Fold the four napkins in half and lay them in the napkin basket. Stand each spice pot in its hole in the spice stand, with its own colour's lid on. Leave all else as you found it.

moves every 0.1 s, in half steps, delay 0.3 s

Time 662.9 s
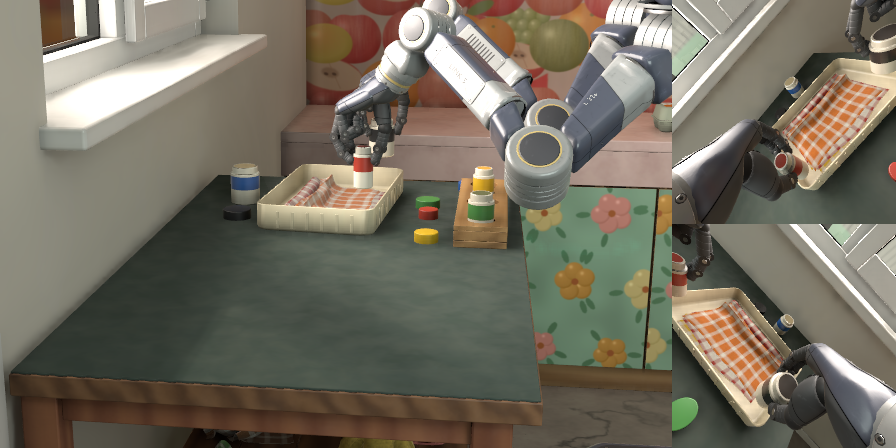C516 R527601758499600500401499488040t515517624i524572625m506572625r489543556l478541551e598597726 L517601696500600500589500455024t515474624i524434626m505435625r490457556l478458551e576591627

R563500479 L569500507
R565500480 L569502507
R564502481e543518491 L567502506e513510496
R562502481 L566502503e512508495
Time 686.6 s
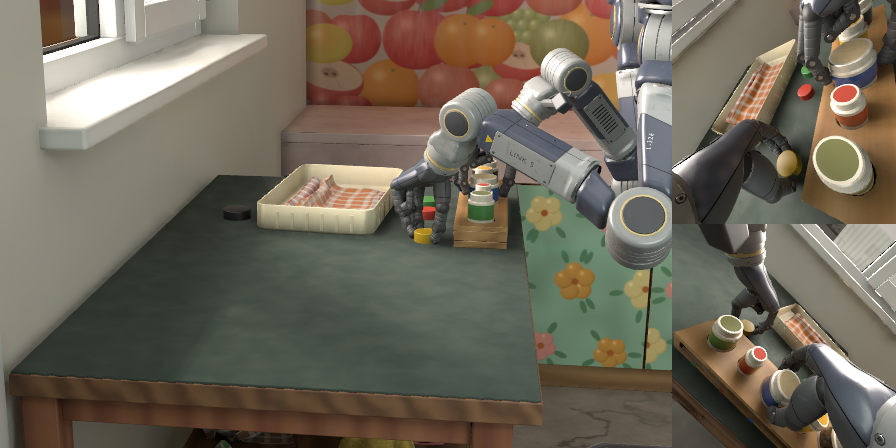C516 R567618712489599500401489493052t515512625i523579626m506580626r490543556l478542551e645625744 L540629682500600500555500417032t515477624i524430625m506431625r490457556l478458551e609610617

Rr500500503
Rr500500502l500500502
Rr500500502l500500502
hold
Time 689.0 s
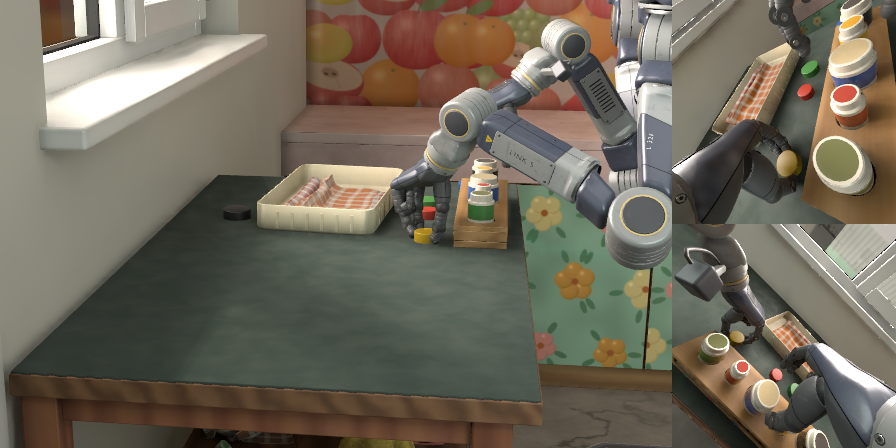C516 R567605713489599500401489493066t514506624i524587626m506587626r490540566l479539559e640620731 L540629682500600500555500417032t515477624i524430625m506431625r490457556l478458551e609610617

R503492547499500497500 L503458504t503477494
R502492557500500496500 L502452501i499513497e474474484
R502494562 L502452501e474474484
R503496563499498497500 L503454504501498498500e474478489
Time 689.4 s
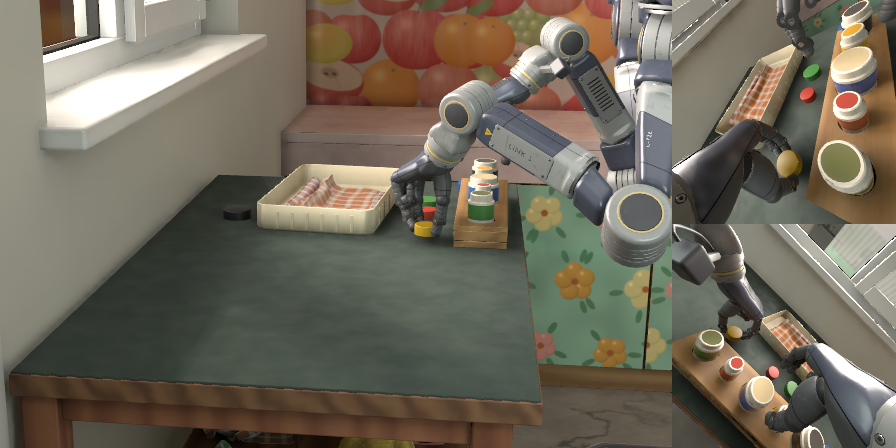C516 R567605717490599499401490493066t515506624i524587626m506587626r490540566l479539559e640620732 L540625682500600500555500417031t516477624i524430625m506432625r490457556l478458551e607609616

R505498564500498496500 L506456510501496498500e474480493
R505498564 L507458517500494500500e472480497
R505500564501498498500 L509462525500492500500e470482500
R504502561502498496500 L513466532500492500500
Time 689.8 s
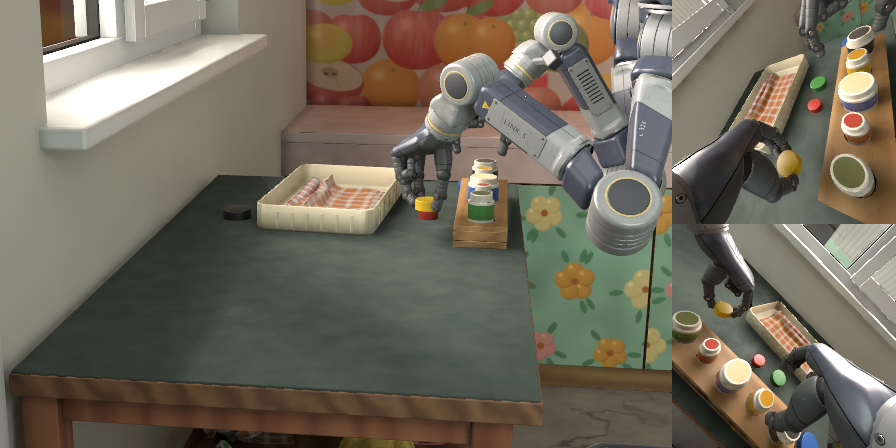C516 R567604730492600499401492492066t515506624i524587626m506587626r490540566l479539559e636620732 L541615682501600500556500417030t516477624i524430625m505432625r490457556l478458551e602604614

R503502558500498496500e473492495 L515472535500494500500
R505502555499498497500e473490495 L515478535500494500500
R504502552501498498500 L523482539500492500500
R504504549502500496500 L529486544500490500500
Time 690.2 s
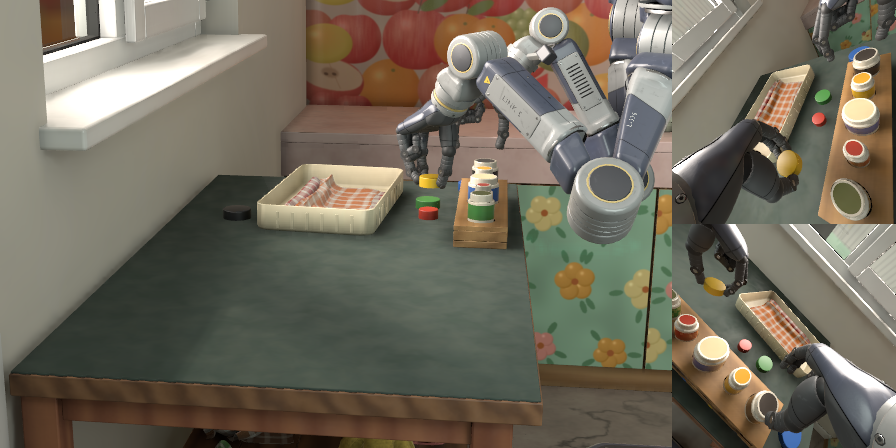C516 R568604744495600500401495491066t515506624i524587626m506587626r490540566l479539559e632620733 L543607688500600500561500421030t516477624i524430625m505432625r490457556l478458551e595599614

R504506549500500496500e472490497 L535490550499492502500t501478494
R503508547e473482482 L538490552499492502500
R504510540501498498500e478480477 L540492553500492500500
R505512534502498496500e480484483 L540494553501492498500
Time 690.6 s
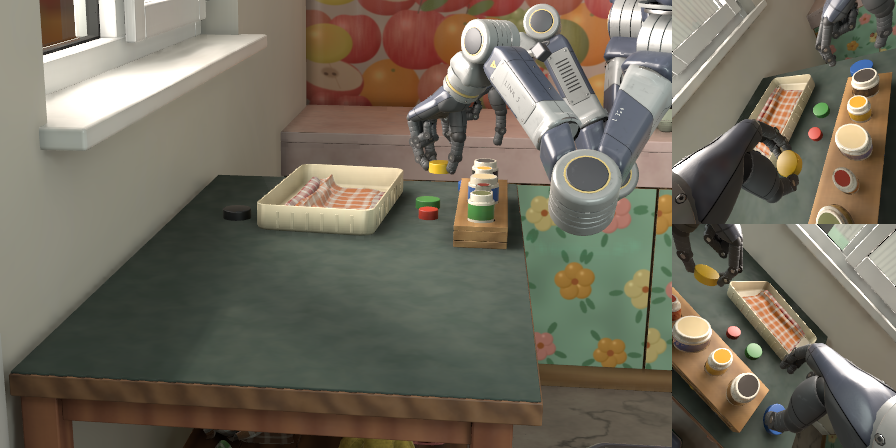C516 R569605755497600500401497490066t515506624i524587626m506587626r490540566l479539559e625619733 L548604697500600500566500425030t516477624i524430625m505432625r490457556l478458551e589597617

R505514530e487492495 L540496553500490500500
R504516527e497502505 L538500553500490500500
R504518522e508508511 L537502555500492500500
R503522520 L536502557500492500500
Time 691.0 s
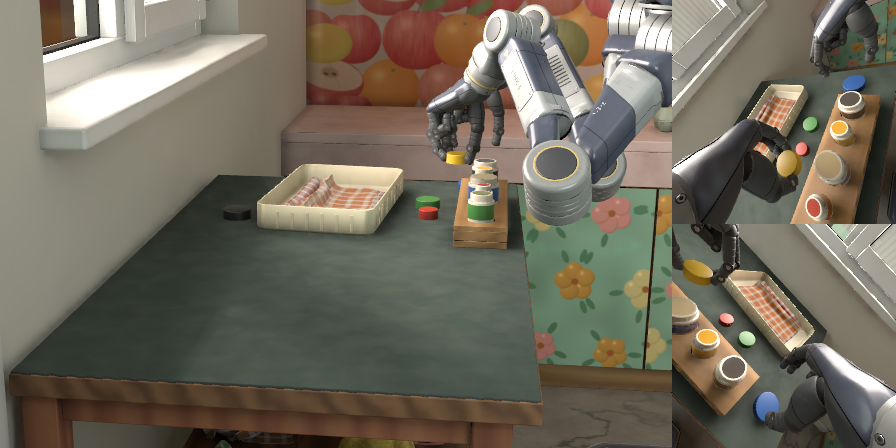C516 R569607764500600500401500488066t515506624i524587626m506587626r490540566l479539559e620615730 L556602708500600500570500429030t515476624i524430625m505432625r490457556l478458551e581596624

R503528515 L535504554500492500500
R505532512 L531508548500492500500
R503532506 L526510536500494500500
R501530503 L519510524
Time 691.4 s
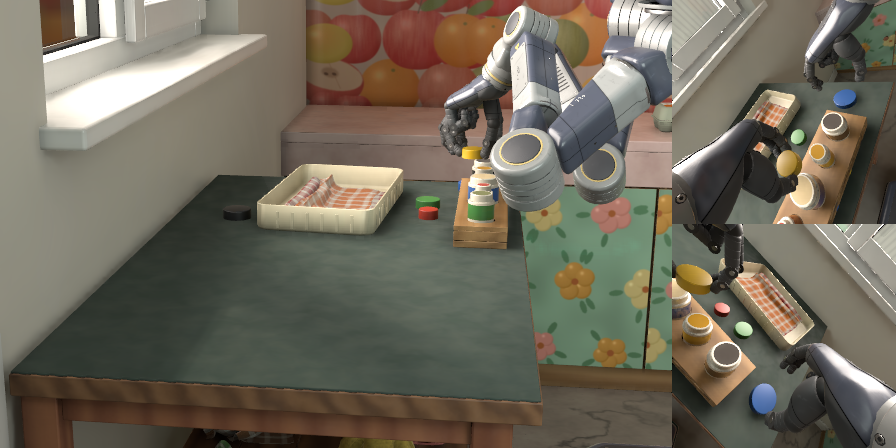C516 R570612768500600500401500488066t515506624i524587626m506587626r490540566l479539559e621616731 L564603720500600500575500434030t515476624i524430625m505432625r490457556l478458551e573594636

R502526501 L513510514502498501500
R503520499 L507508508
R501510498
L502502501
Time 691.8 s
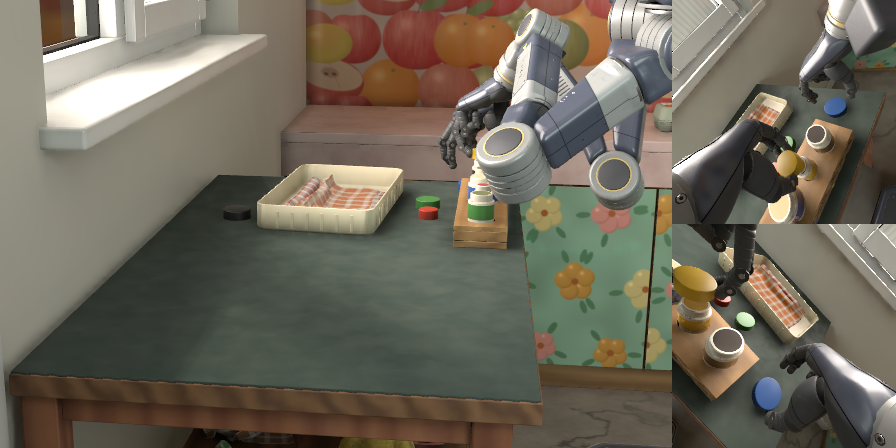C516 R570619770500600500401500488066t515506624i524587626m506587626r490540566l479539559e630620735 L569605727500600500577500437030t515476624i524430625m505432625r490457556l478458551e569593646

R503500499
R503500499
L503498499
hold
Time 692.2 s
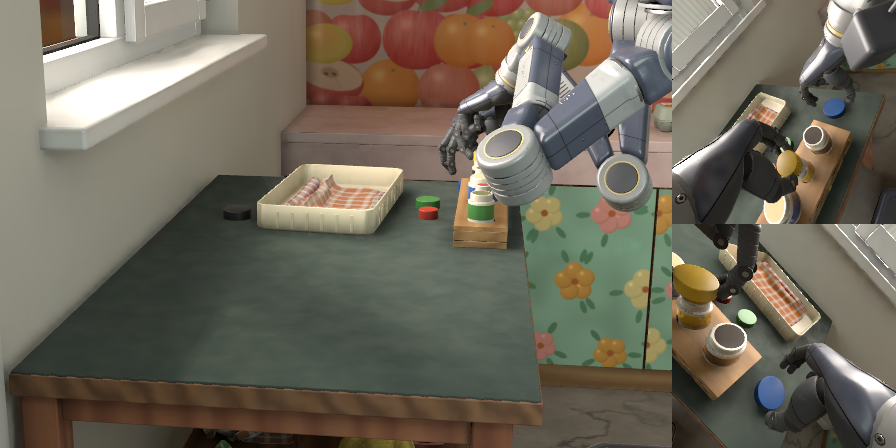C516 R570621770500600500401500488066t515506624i524587626m506587626r490540566l479539559e634622736 L569606728500600501578500437030t515476624i524430625m505432625r490457556l478458551e570594646

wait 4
L501502498t503470490i497517495m500513495
L501506498497500501500t503468489i497518494m500514494
L501508498t503467488i497519494m500515494
L501510498
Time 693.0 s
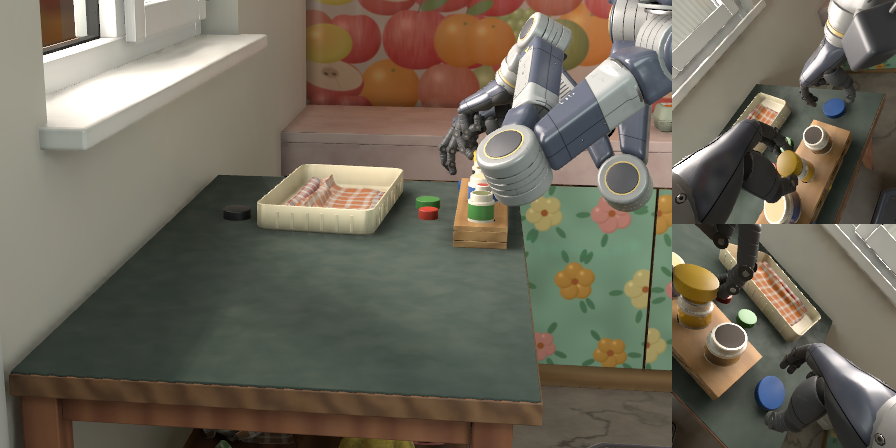C516 R570621770500600500401500488066t515506624i524587626m506587626r490540566l479539559e634622736 L570606728500600501578500437030t515476624i524430625m505432625r490457556l478458551e570594646

L503510499e502500492
L502508501
L502504501
L502504501
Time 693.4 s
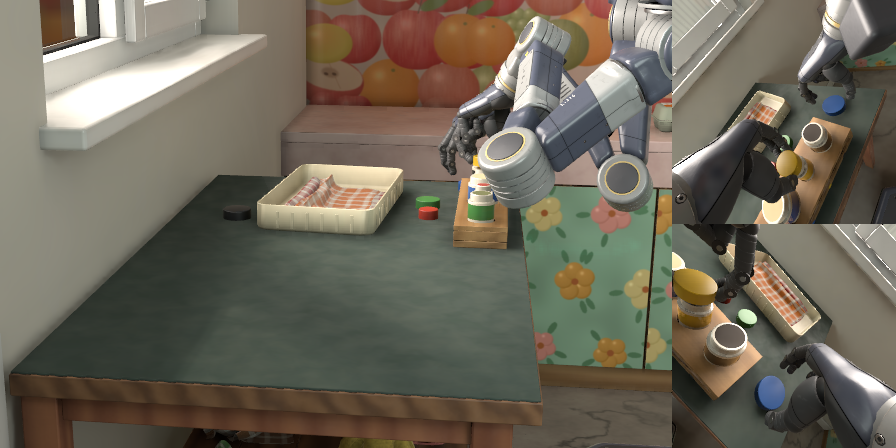C516 R570622770500600500401500488066t515506624i524587626m506587626r490540566l479539559e634622736 L569609728500600500578500437030t515476624i523431625m506432625r490457556l478458551e570595646

L503504499
L503506499
L503506499
L500504500
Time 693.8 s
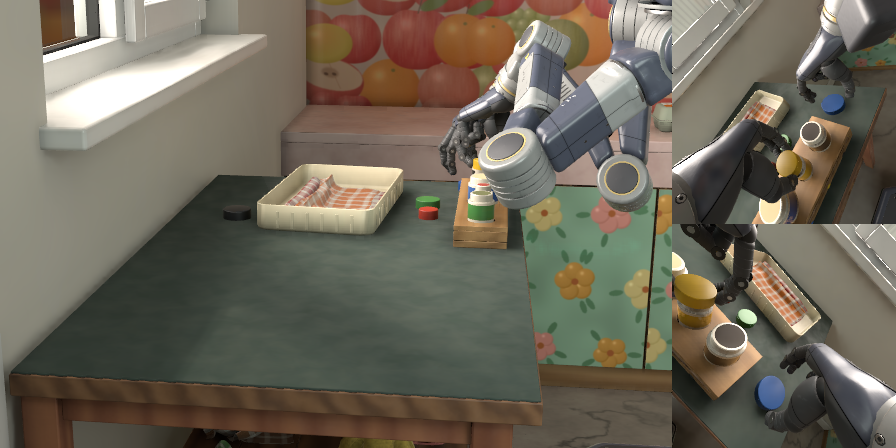C516 R570621770500600500401500488066t515506624i524587626m506587626r490540566l479539559e634622736 L569610728500600500578500437030t515476624i523431625m506432625r490457556l478458551e571595645

L500504500
L502504501
L503504499
L503506499
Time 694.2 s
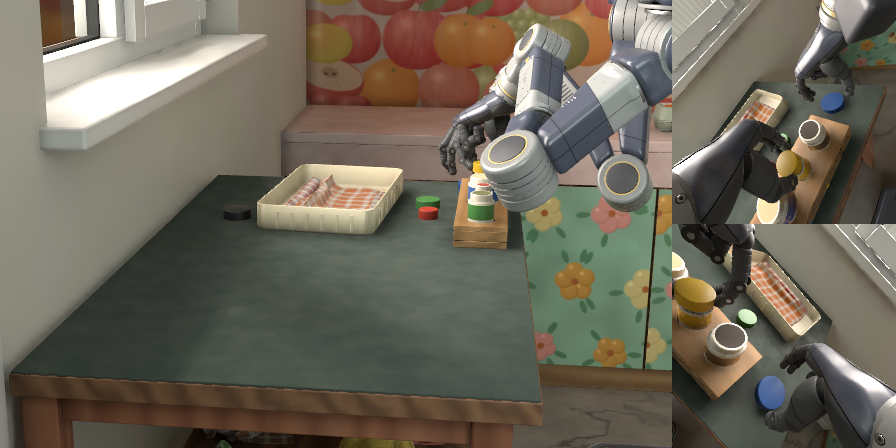C516 R570621770500600500401500488066t515506624i524587626m506587626r490540566l479539559e634622736 L569611728500600500578500437030t515476624i523431625m506432625r490457556l478458551e571596644

hold
L502504501
L502506501
hold
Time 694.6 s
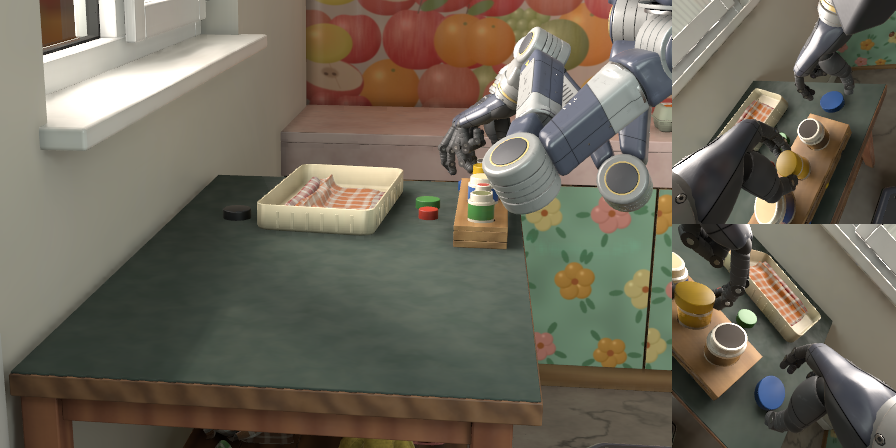C516 R570621770500600500401500488066t515506624i524587626m506587626r490540566l479539559e634622736 L569612728500600500578500437030t515476624i523431625m506432625r490457556l478458551e572597643

L503498499
hold
hold
hold
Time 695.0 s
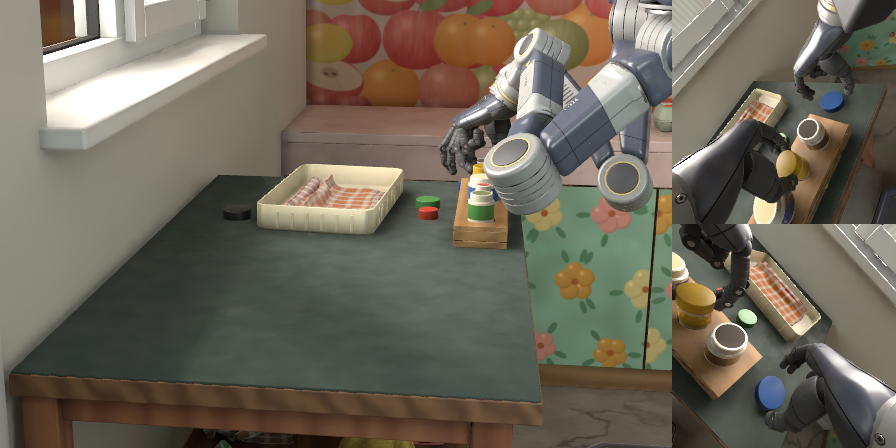C516 R570621769500600500401500488066t515506624i524587626m506587626r490540566l479539559e634622736 L569613728500600500578500437030t515476624i523431625m506432625r490457556l478458551e572597643

hold
hold
L500504500
L500508500t502467488
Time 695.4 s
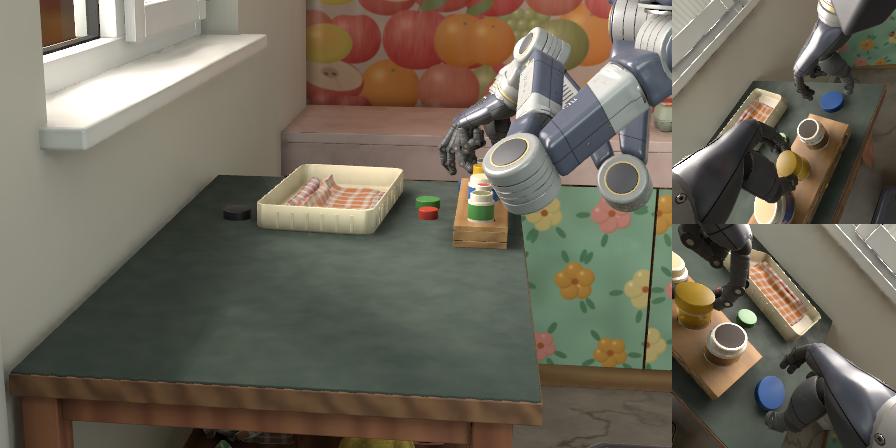C516 R570621770500600500401500488066t515506624i524587626m506587626r490540566l479539559e634622736 L570612728500600500578500437030t515476624i523431625m506432625r490457556l478458551e572597644

L503512499
L503516499
L501516498
L501518498
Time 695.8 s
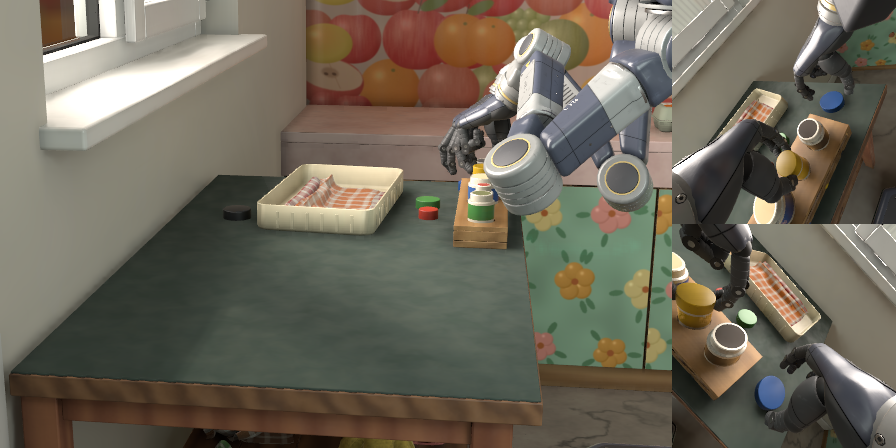C516 R570621769500600500401500488066t515506624i524587626m506587626r490540566l479539559e634622736 L569613728500600500578501437030t514476624i523431625m506432624r490457556l478458551e572597643

L503518499
L503518499t505466488i499517496
L503518499
L503520499
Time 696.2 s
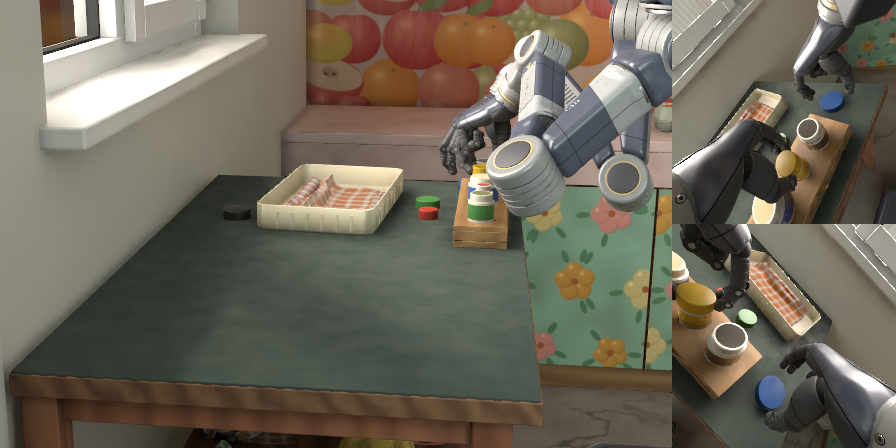C516 R570621770500600500401500488066t515506624i524587626m506587626r490540566l479539559e634622736 L569613728499600501578501437029t513476624i523431625m506433624r490457556l478458551e573598643

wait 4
L504518500
hold
hold
L504514500
L504510500
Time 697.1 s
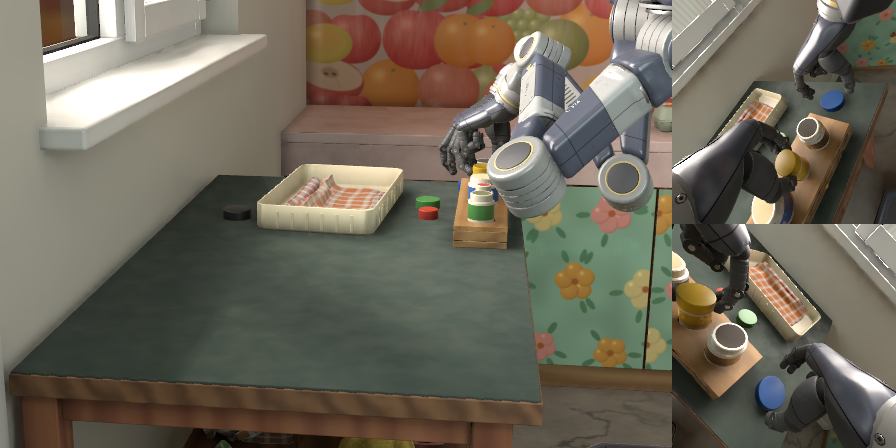C516 R570621769500600500401500488066t515506624i524587626m506587626r490540566l479539559e634622736 L569614728499600501578501437029t514476624i524431625m506433624r490457556l478458551e573598642

L504506500
L504504500
L504502500
L504498500
L503498499
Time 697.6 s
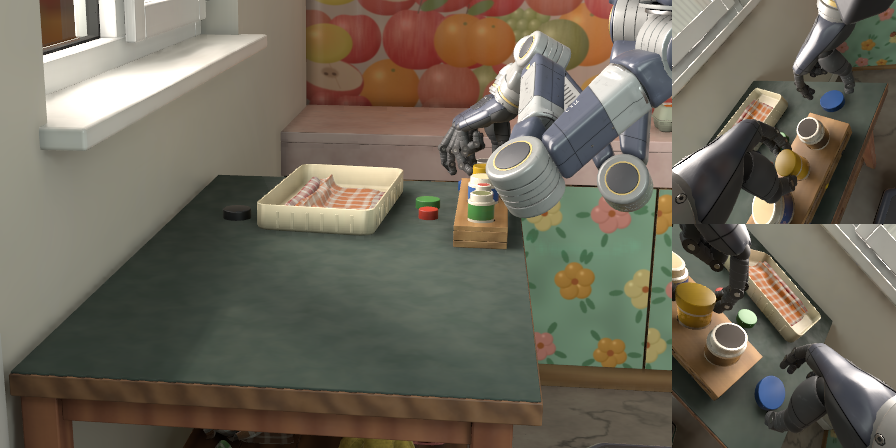C516 R570622770500600500401500488066t515506624i524587626m506587626r490540566l479539559e634622736 L569614728499600500578501437029t514476624i525431625m506433624r490457556l478458551e573598643

L502496501
hold
hold
hold
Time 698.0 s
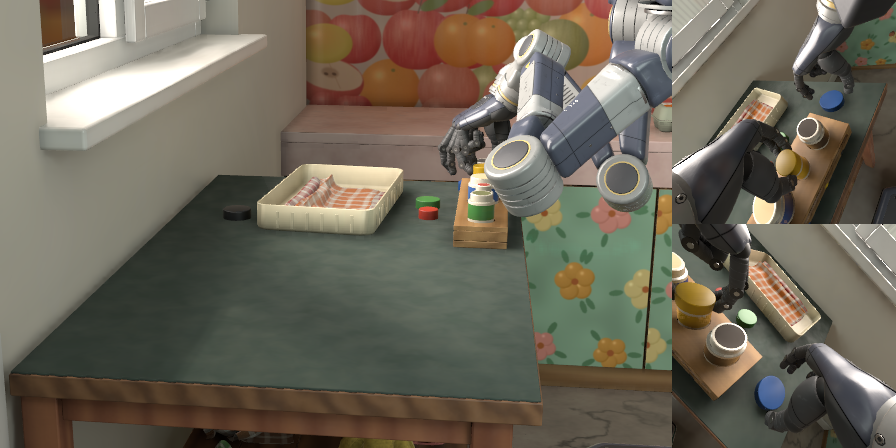C516 R570621770500600500401500488066t515506624i524587626m506587626r490540566l479539559e634622736 L569613728500600500578500437029t514476624i525431626m506433624r490457556l478458551e573598643

L503498499
L503496499
L502494501
L502494501
hold
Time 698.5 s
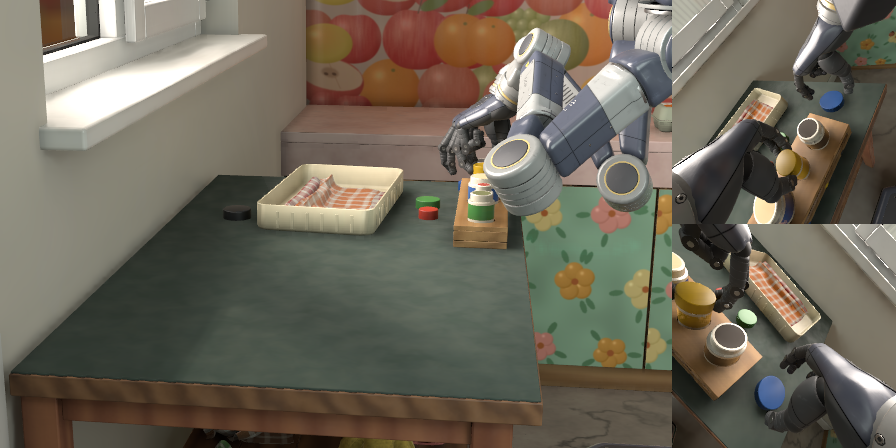C516 R570621770500600500401500488066t515506624i524587626m506587626r490540566l479539559e634622736 L569613728500600500578500437029t514476624i525431626m506433624r490457556l478458551e572597644

hold
hold
L502496501
L502492501
L503490499
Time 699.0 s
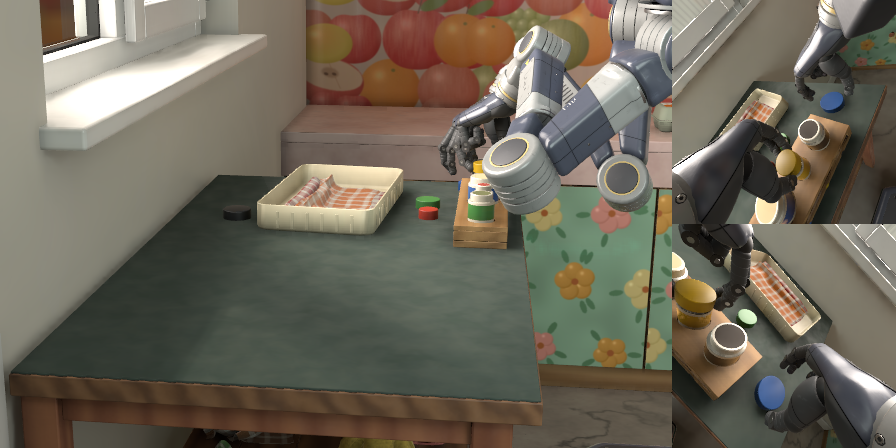C516 R570621770500600500401500488066t515506624i524587626m506587626r490540566l479539559e634622736 L569612728500600500578500437029t514476624i525431626m506433624r490457556l478458551e572597644

L503488499
L502488501
L502492501
hold
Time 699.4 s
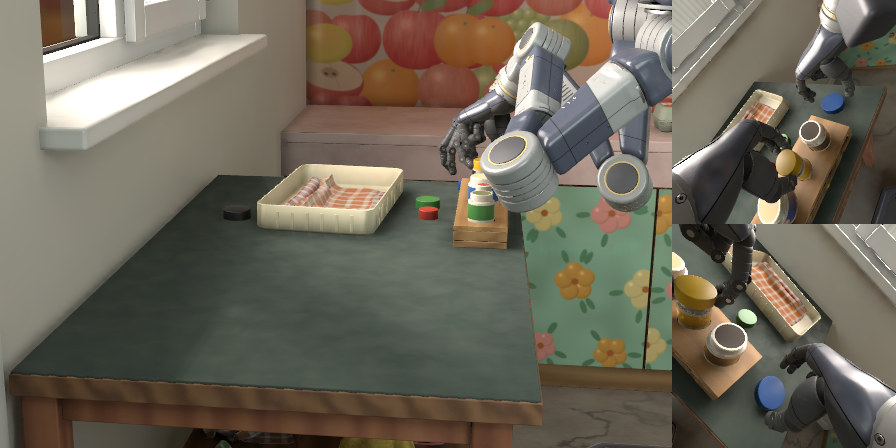C516 R570621770500600500401500488066t515506624i524587626m506587626r490540566l479539559e634622736 L569610728500600500578500437029t514476624i525431626m506433624r490457556l478458551e571596645

L503502499
L501506498
L500510500
L502512501
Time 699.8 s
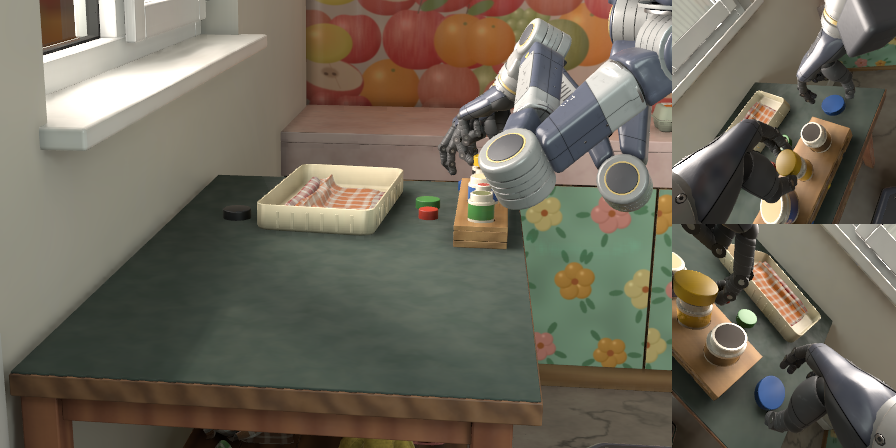C516 R570621770500600500401500488066t515506624i524587626m506587626r490540566l479539559e634622736 L569609728500600500578500437029t514476624i525431626m506433624r490457556l478458551e571595645

L502510501
L503508499
L503508499
L502506501
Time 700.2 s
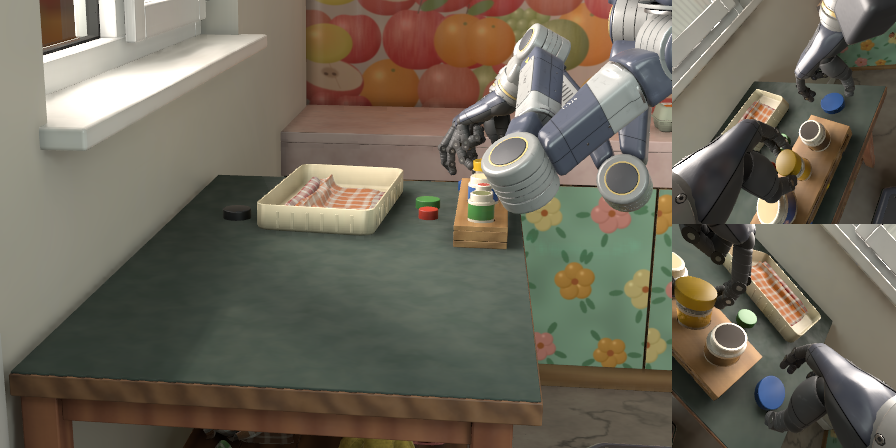C516 R570621770500600500401500488066t515506624i524587626m506587626r490540566l479539559e634622736 L569611728500600500578500437029t514476624i525431626m506433624r490457556l478458551e572597645

L502504501
hold
L503502499
L503504499t504467488i497518494m500515494
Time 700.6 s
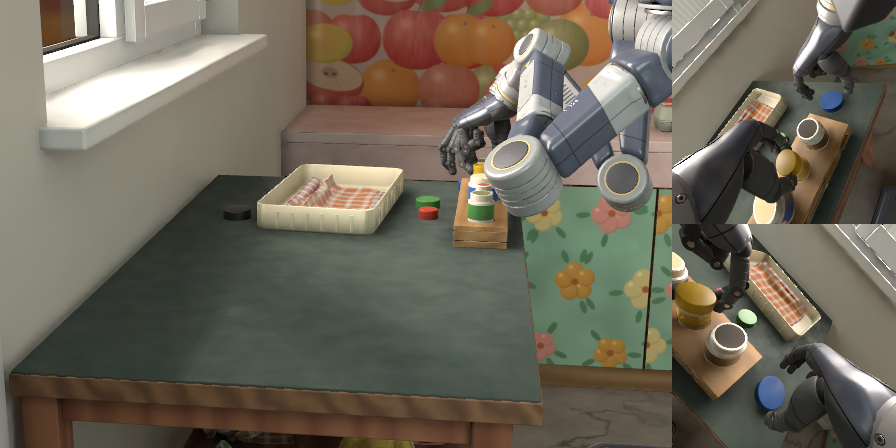C516 R570621770500600500401500488066t515506624i524587626m506587626r490540566l479539559e634622736 L569613728500600500578500437029t514476624i525431626m506433624r490457556l478458551e573598644

hold
hold
L502500501
hold
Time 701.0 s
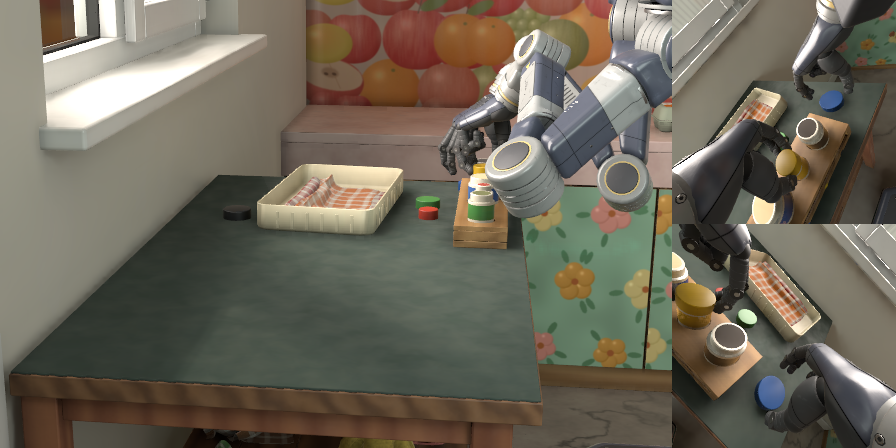C516 R570621770500600500401500488066t515506624i524587626m506587626r490540566l479539559e634622736 L569613728500600500578500437029t514476624i524431626m506433624r490457556l478458551e573598644

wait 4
Lt502482496i499509498m499508498
Lt500499500i500501500m500501500
Lt500501500i500498500m500499500
L503500499t500502500i500497500m501497500
Lt500503500i500496500m500496500
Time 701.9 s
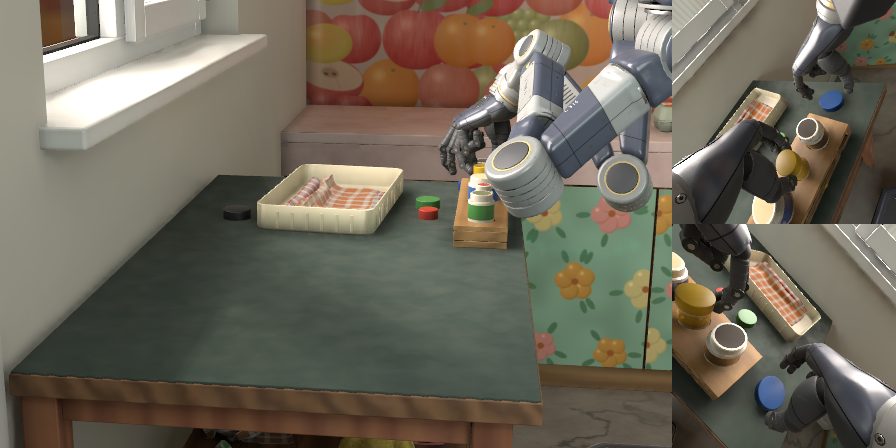C516 R570621770500600500401500488066t515506624i524587626m506587626r490540566l479539559e634622736 L569613728500600500578500437030t514476624i524431625m506433624r490457556l478458551e573598644

Lt501507500i500493500m500492501r500501502l500501501
Lt501506500i499495500m500492501r501503503l501503503
Lt501503500m500495501r500501505l501502505
Lr500501503
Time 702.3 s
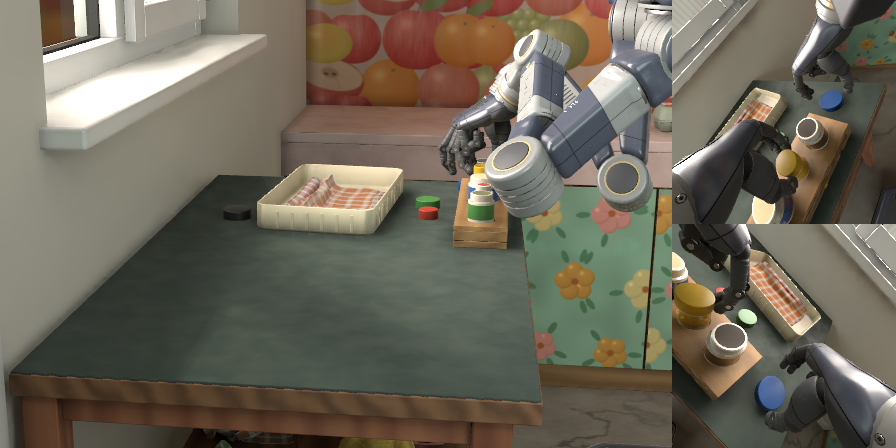C516 R570621770500600500401500488066t515506624i524587626m506587626r490540566l479539559e634622736 L570613728500600500578500437036t513479624i525428626m507430624r490457556l478458551e573598644

Lr500499505l500500503
Lr500501505l500499503
Lr500501505
Ll500500502
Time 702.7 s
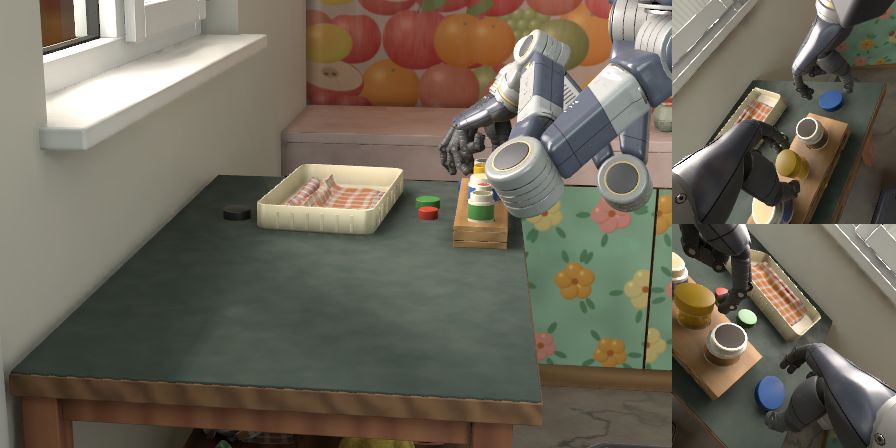C516 R570621770500600500401500488066t515506624i524587626m506587626r490540566l479539559e634622736 L570613728500600500578500437047t514484624i524423626m507423625r490459560l479461555e573598644

hold
hold
L500492500l501500501
L502482501
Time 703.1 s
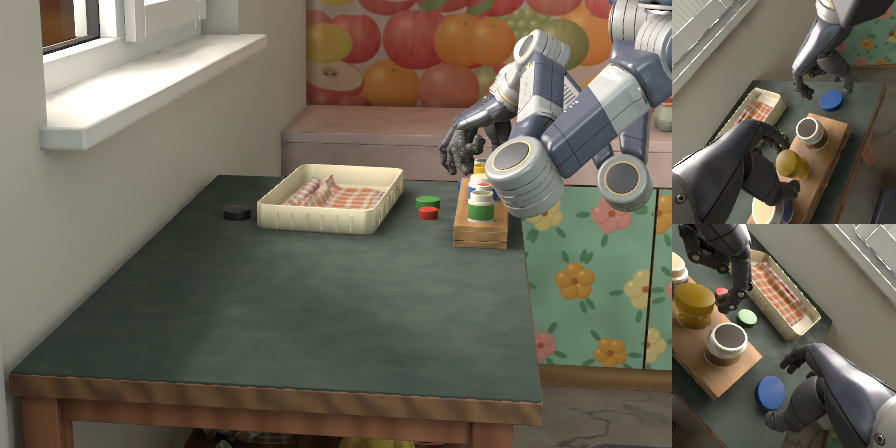C516 R570621770500600500401500488066t515506624i524587626m506587626r490540566l479539559e634622736 L570613728500600500578500437046t514484624i524423626m506423626r490460566l478460558e573598644

L503478499l501500501
L503478499
L502482501
L502484501
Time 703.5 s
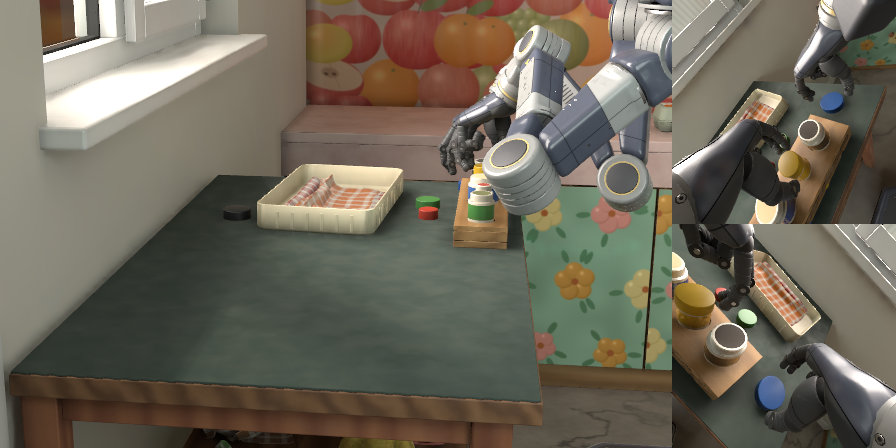C516 R570621770500600500401500488066t515506624i524587626m506587626r490540566l479539559e634622736 L569611728500600500578500437046t514484624i524423626m506423626r490460566l479461559e572597644

hold
hold
hold
Lt501495500i500505500m500505500
